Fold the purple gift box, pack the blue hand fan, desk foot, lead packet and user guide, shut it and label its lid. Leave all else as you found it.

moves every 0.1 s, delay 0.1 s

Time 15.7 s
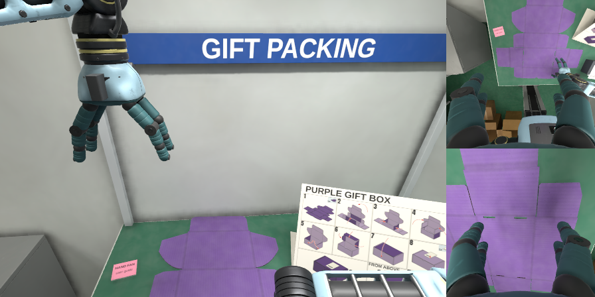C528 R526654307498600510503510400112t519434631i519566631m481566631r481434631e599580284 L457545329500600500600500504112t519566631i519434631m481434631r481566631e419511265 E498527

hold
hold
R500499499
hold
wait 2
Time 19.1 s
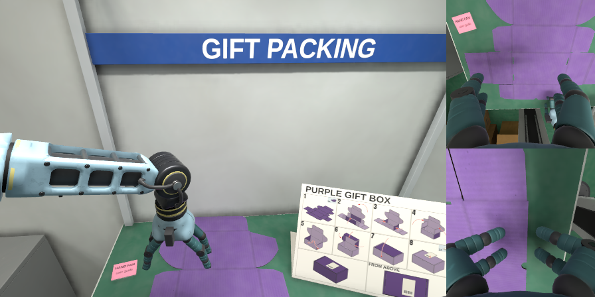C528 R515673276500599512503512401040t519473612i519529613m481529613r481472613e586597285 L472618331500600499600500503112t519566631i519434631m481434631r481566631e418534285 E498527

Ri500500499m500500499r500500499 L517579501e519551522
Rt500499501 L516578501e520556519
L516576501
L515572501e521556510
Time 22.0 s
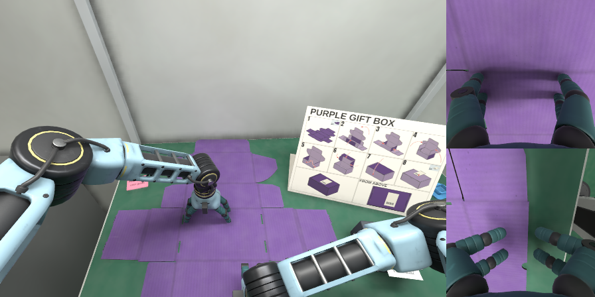C549 R516664278500599512500512401038t519473611i519527611m481527611r481473611e588588285 L485663335500600500600500501112t519566631i519434631m481434631r481567631e434563299 E499548

hold
Lt500499501r500498500
hold
hold
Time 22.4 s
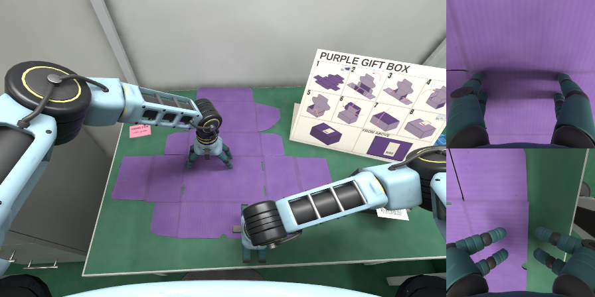C558 R516660279500599512499512401038t519473611i519527611m481527611r481473611e588585286 L486660337500600500600500499112t519566631i519434631m481434631r481567631e435560302 E500557

hold
hold
R499507501 Lt500499500r500498501
R498514502
R498515503
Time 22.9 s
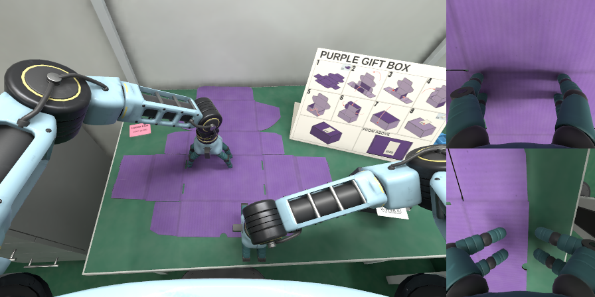C558 R516661280500599512499512401038t519473611i519527611m481527611r481473611e588585286 L486660337500600500600500499112t519566631i519434631m481434631r481566631e435560302 E500557

R499511504
R499505506 Lt500498500i500503501m500503501
R500503509
R500503511
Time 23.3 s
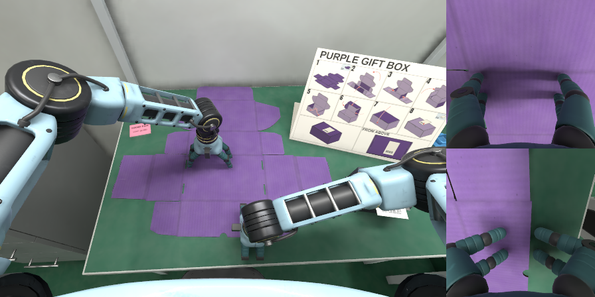C558 R516664281500599512499512401037t519473611i519526610m481526610r481473611e587586286 L486660337500600500600500499112t519566631i519434631m481434631r481566631e435560302 E500557

R500501512502500500500
R500493509511500500500i500502502m500502502
R500483507519500500500 Lr500497501
R500475507518500500500e498495504 Lt500499501
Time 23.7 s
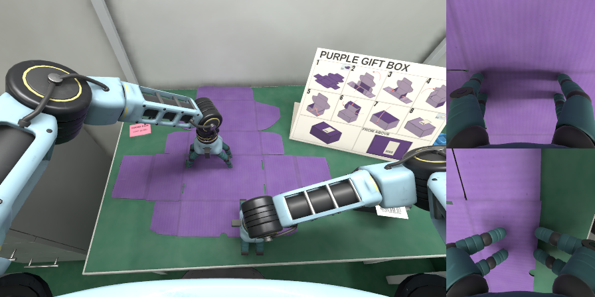C558 R516663284500599517500517401038t519473611i519528612m481528612r481473611e588586286 L486660337500600500600500500112t519566631i519434631m481434631r481566631e435560302 E500557

R499469508
R499465514
R499463520i500498498m500498498 Lm500504502
R500463525 Li500504502
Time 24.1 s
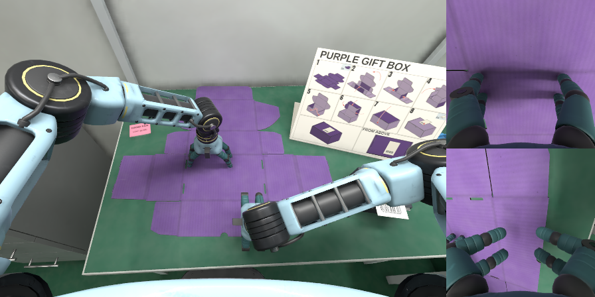C558 R516653287500596529500529404039t519473611i519528612m481528612r481473611e588583287 L486660337500600500600500500112t519566631i519434631m481434631r481566631e435560302 E500557

R500467525 Lr500497502
R500479505502500500500
R499495479504500499500
R499521463e489519497
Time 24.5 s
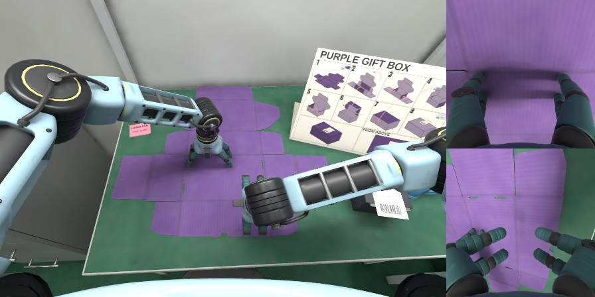C558 R516643293500596529499529404038t519473611i519527611m481527611r481473611e590577289 L486660337500600500600500500112t519566631i519434631m481434631r481566631e435560302 E500557

R499542462e486526494
R500553475501500500500
R500552489
R500535505
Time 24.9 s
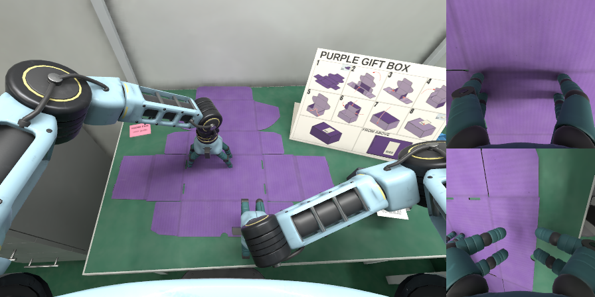C558 R516656282500594533500533406038t519473611i519527611m481527611r481473611e586585287 L486660337500600500600500500112t519566631i519434631m481434631r481566631e435560302 E500557

R500515516
R500488518498500501500 Lr500496501
R500470516497500500500 Li500504501m500503501
R499463518497500500500e508477509 L500505498
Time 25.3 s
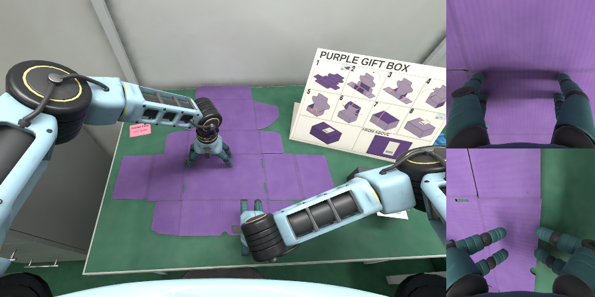C558 R516661285500595531500531405039t519473611i519528612m481528613r481473611e586587286 L486660337500600500600500500112t519566631i519434631m481434631r481566631e435560302 E500557

R499464523e507477509
R499467528m500499499e506477508
R500470534e506478507 Lr500497501
R500475541501501500500e506480506
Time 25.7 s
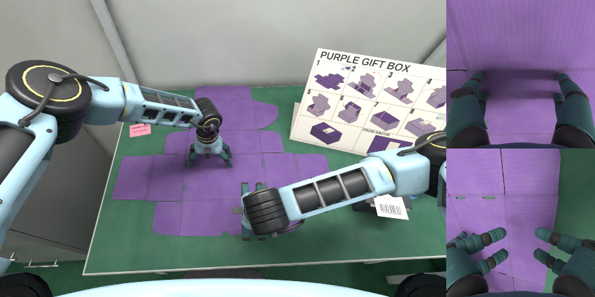C558 R516649293500596529500529404038t519473611i519527611m481527611r481473611e589579288 L486660337500600500600500500112t519566631i519434631m481434631r481566631e435560302 E500557

R500482546502501500500e503482506
R500490548505500500500
R500497548507500500500 Lt499500500m500504501
R500505544508500500500
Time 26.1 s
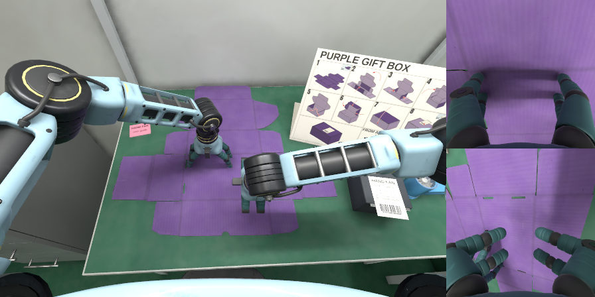C558 R516643308500595532500532405038t519473611i519527611m481527611r481473611e590573290 L486660337500600500600500500112t519566631i519434631m481434631r481566631e435560302 E500557

R500511538508500500500
R500516531508500500500
R500518524507500500500 Li500503501
R501517517506500500500 Lr500497501
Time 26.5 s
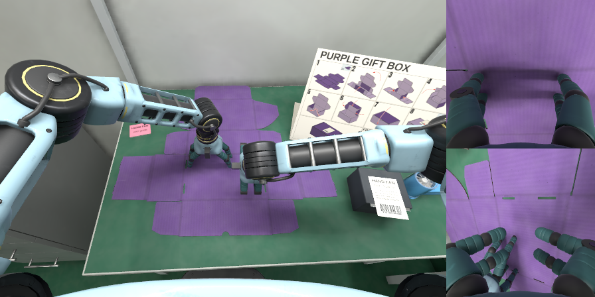C558 R516647321501592540499540408038t519473611i519527611m481527611r481473611e588573291 L486660337500600500600500500112t518566631i519434631m481434631r481566631e435560301 E500557

R500514511
R500509506
R500503500
R500491490498500500500
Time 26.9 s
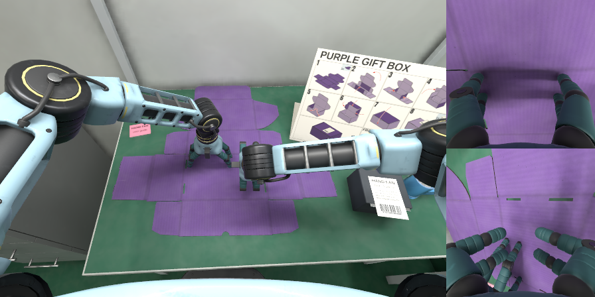C558 R516651326500590543499543410038t519473611i519527611m481527611r481473611e587576291 L486660337500600500600500500112t518566631i519434631m481434631r481566631e435560301 E500557

R500481479495500500500e506490501 Li500503502m500504502
R499476468493500500500e508489500
R499478462492500500500e507490500 Li500504502
R500485470493500500500 Lr500498501
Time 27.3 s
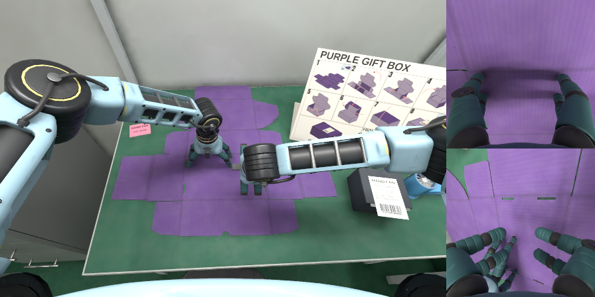C558 R516646320500592540499540408038t519473611i519527611m481527611r481473611e588573291 L486660337500600500600500500112t518566631i519434631m481434631r481566631e435560301 E500557

R500492482
hold
hold
Lt500500501
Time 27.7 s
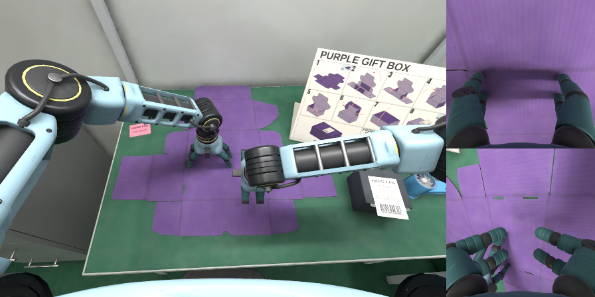C558 R516643312500594534499534406038t519473611i519527611m481527611r481473611e590572291 L486660337500600500600500500112t518566631i519434631m481434631r481566631e435560302 E500557

hold
R500504490498500500500 L499505498
R500511472494499500500 L499506499t500499500
R501517454490499500500 L500507499i500503501
R502520444488498500500 L500508499
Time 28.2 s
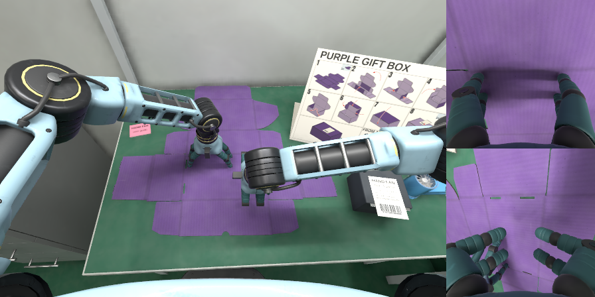C558 R516644309500595532500532405038t519473611i519527611m481527611r481473611e590573290 L486660337500600501600500500112t519566632i519434631m481434631r481566631e435560302 E500557

R503521443487499500500 L500509500t500499500
R502523445487499500500e500515493
R502527453489499500500 Li500504501
R501531466
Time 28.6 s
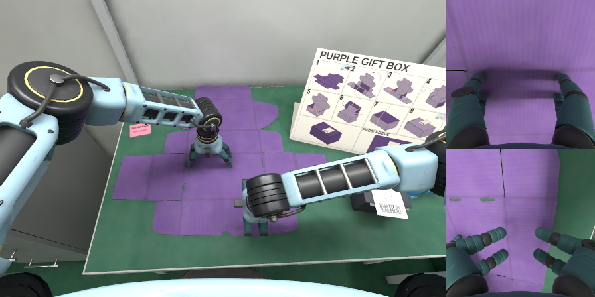C558 R517651291500598519501519402038t519473611i519527611m481527611r481473611e591578288 L486660338500600500600500500112t519566631i519434631m481434631r481566631e435561302 E500557

R501532481496499500500
R500529492
R500522499
R499514503
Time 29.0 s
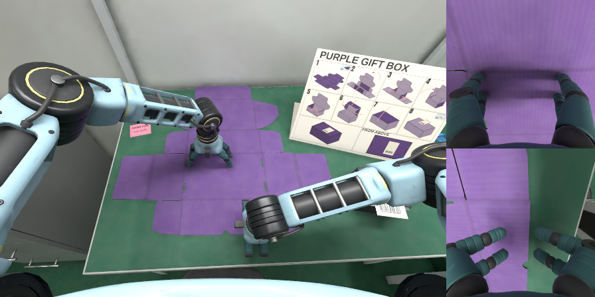C558 R517661282500599513502513401038t519473611i519527611m481527611r481473611e589584286 L486660338500600500600500500112t518566631i519434631m481433631r481566631e436561302 E500557

R500508506
R500504508
R500503511 Lm500505502
R500503513 Li500505502
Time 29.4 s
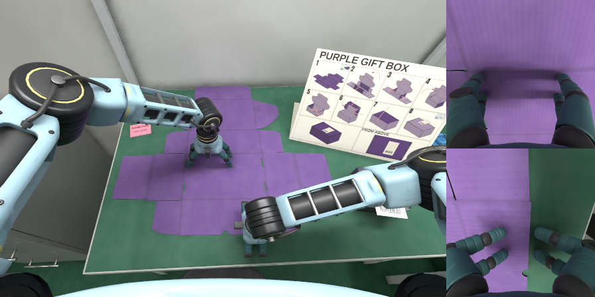C558 R517665283499599512502512401036t519473611i519526610m481526610r481473611e589585286 L486661338500600500600500500112t518566631i519434631m481433631r481566631e436561303 E500557

R500502512i500502502m500502502
hold
hold
Ri500502502
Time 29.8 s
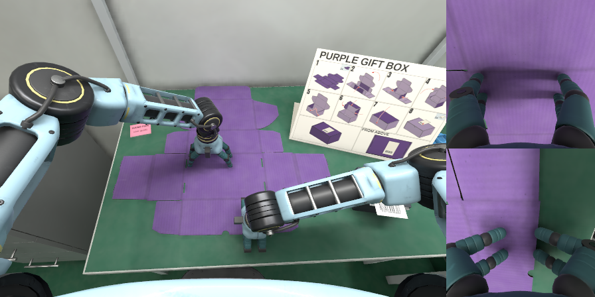C558 R517665286499599511502511401037t519473611i519527611m481527611r481473611e589584287 L486660338500600500600500500112t519566631i519434631m481433631r481566631e436561303 E500557

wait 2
R500500505m500501501 Lm500506502
R501497505503500500500
R501491505511500500500
R501486504518500500500e499499501
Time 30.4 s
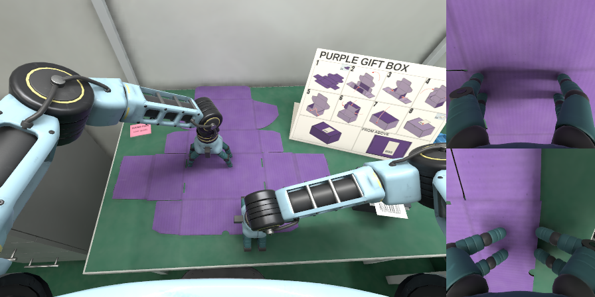C558 R517664286499599512502512401038t519473611i519528612m481528612r481473611e589584287 L486660338500600500600500500112t519566631i519434631m481434631r481566631e436561303 E500557

R500478505517500500500i500499499 Li500505503
R499472508m500498499 Lt500499500r500497502
R499466514i500497498m500498498
R499463521i500497497m500497497 L499509499
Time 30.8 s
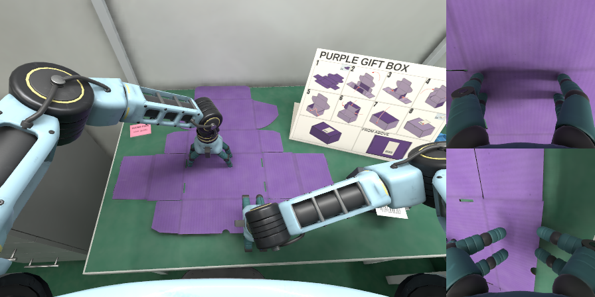C558 R517658287499596528503528404040t519473611i519530614m481529613r481473611e589583287 L486660338500600500600500500112t519566631i519434631m481434631r481566631e436561303 E500557

R499464526m500499499 Lr500497501
R499467527 Li500506502
R500479506502501500500
R500495481504501500500e497503501 Li500506501
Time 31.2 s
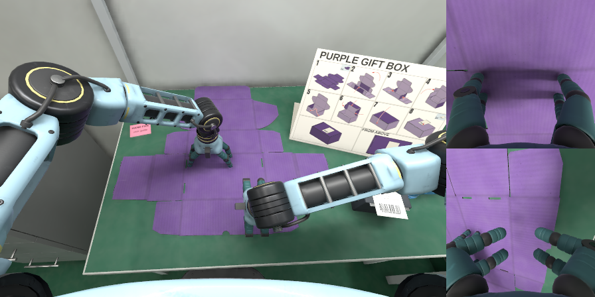C558 R517646295499596529502529404037t519473611i519526611m481527611r481473611e591577289 L486660338500600500600500500112t519566631i519434632m481434631r481566631e436561302 E500557

R500521463i500501501e492518497
R500540463e489526494
R500537474 Lt500500501m500506503
R500522487500499500500
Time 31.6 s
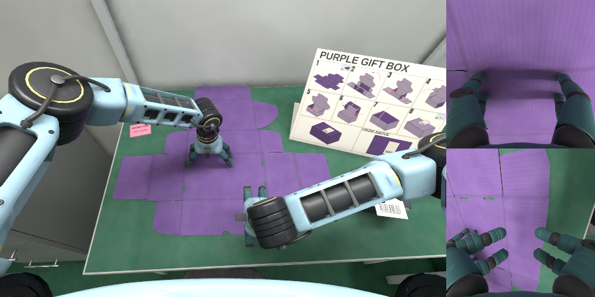C558 R517649287500595533501533405038t519473611i519527611m481527611r481473611e589580288 L486661338500600500600500500112t519566631i519434631m481434631r481567631e436561302 E500557

Lt500499501r500496501
hold
Li500505502
Lm500506502
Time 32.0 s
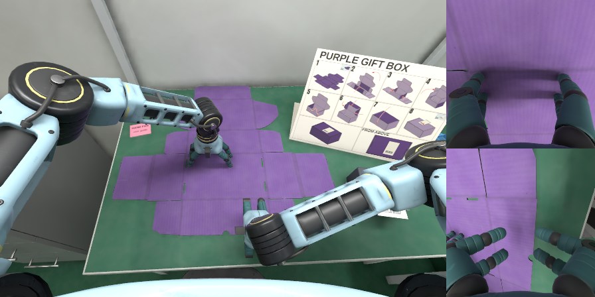C558 R517655283499595533502533406038t519473611i519527612m481527611r481473611e588584287 L486660338500600500600500500112t519566631i519434631m481434631r481566631e435561302 E500557

hold
Lt500499500
R500499499 L498507497r500496502
R501498498 L497506493m500506502
R502497496 L495506487t500498500e490502499
R502497495 L493506481i500505502e484504498
R501497494 L490506475i500504502
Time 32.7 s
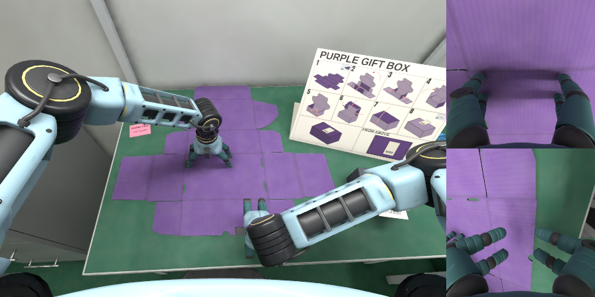C558 R517654283499595532502532405038t519473611i519527612m481527611r481473611e588583286 L486660337500600501600500500112t519567631i519435631m481435632r481567631e434560302 E500557

R500497494 L489506472m500504501
R500497495 L487506470t500499501i500502501m500503501
R501497495 L487506469i500501501r500494502e481501497
R502497496 L486506468m500501500e479505496
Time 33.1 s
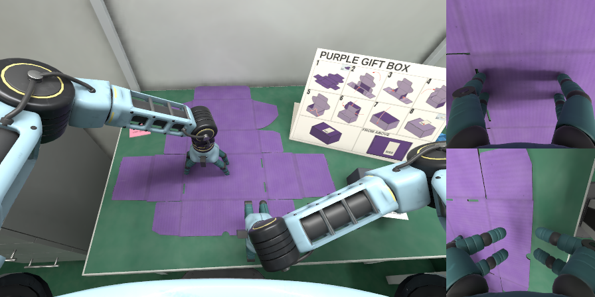C558 R518653281499595533502533405038t519473611i519527612m481527611r481473611e589584286 L483660329499600501600501499112t519566631i519437632m481437632r481567631e429559301 E500557

R501497495 L486506468i500500501e478507495
R501497495 L487507469t499499501i500499500m500500501e483503496
R500497495 L488507471m500499500e485503496
R501497495 L489506474i500500499e484506495
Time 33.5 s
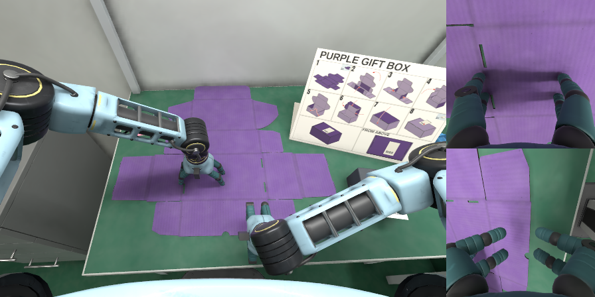C558 R519652279499595533502533405038t519473611i519527612m481527611r481473611e589583285 L479660320500600501600501499112t519566631i519435632m481436632r481566631e422558300 E500557

R501497496 L489506477e483511494
L492506483
L494506489t499497500m500501500
R499499498
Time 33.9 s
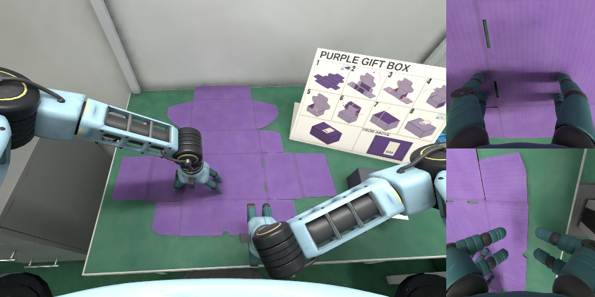C558 R519651278499595532502533405038t519473611i519527612m481527611r481473611e590583285 L477660313500600501600500499112t519567631i519434631m481434631r481566631e417559298 E500557

hold
Lt500498501m500501501
R499500499
hold
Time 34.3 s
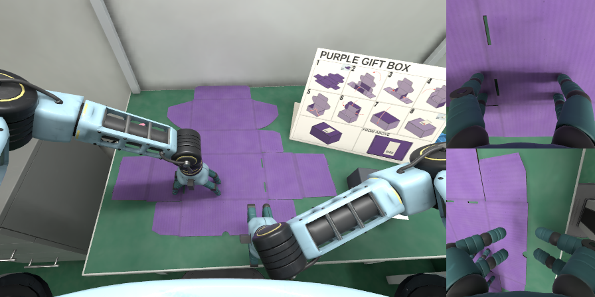C558 R519651278499595532502532405038t519473611i519527612m481527611r481473611e590583285 L477660313500600501600500499112t518566631i519434631m481434631r481566631e417560298 E500557

hold
R499500499 Lt500498501
hold
Lm500500501
Lr500496502
hold
Lm500501500
Li500500501
R505499510498500500500t500488511i500513513m500513513r500486514 L492498500t500488500i500512500m500512499r500487500
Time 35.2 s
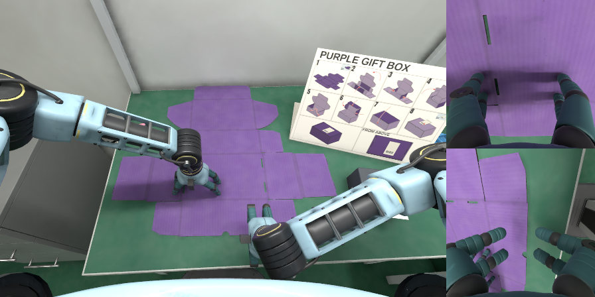C558 R519651278499595532502532405038t519473611i519527612m481527611r481473611e589583285 L477660313500600500600500499112t519566631i519434631m481434632r481566631e417560298 E500557

R518498530494500500500t500483520i500514519m500514519r500486520 L484484505498499500500r500488500
R530497549490500499500r500488516 L473477515497499500500t500489500i500511500m500511500r500489500
R537496560488500500500t500493508i500508509m500508509r500492509e539458487 L463478526496499500500t500489499i500510499m500511499r500490499
R539495563487500500500 L455486532495499500500t500490500i500511500m500511500r500490500
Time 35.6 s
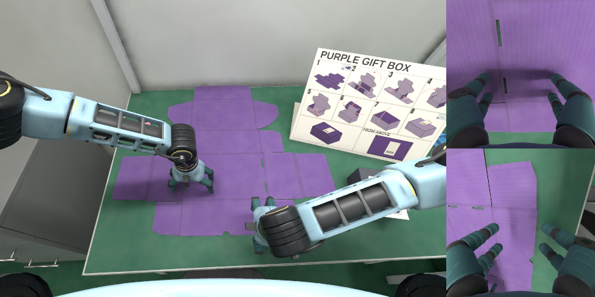C558 R524651286500596527503527404067t519458629i519540628m481540627r481460628e597577284 L473656314500600499600500500093t519554631i519445631m481445631r481555632e413557297 E500557

R539495564487501501500 L450493535494499500500t500494501i500510501m500510501r500490501
R538494564487501500500 L448495536494499500500t500478499i500534497m500534497r500466497
R539495564487500500500 L448496535494499500500t500496500i500506500m500506500r500495500
R539495563488500500500 L449496535494499500500t500484498i500523496m500523496r500478496
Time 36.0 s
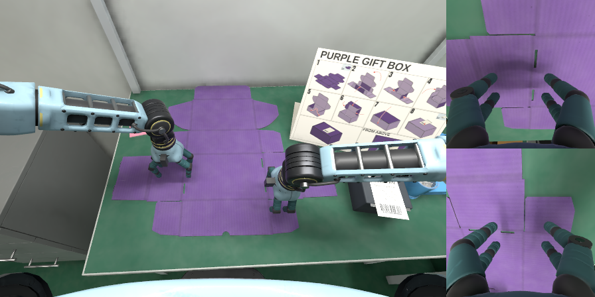C558 R537649307500599512502512401072t519456631i519544631m481544631r481456631e605566280 L457653325500600492600500501064t519541632i519460632m481461632r481540632e405556293 E500557

R539496563488500500500 L449496535494499500500t500510500i500486500m500486500r500513500
R537503557489500500500 L453502531495499501500
R532517549491500500500 L459511525496499501500
R525529535494500499500 L469521516
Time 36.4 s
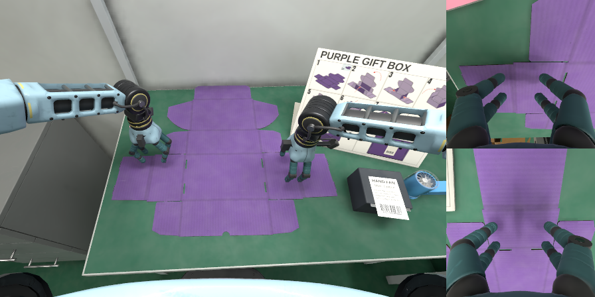C558 R550649328500600497502497400072t519456631i519544631m481544631r481456631e603564282 L440652337501599485600499502060t519540632i519464631m481464631r481536632e402558291 E500557

R516534521 L480525508
R508528507500499499500 L490521500
R500518496 L495513493
R495508488e499499501 L497505487
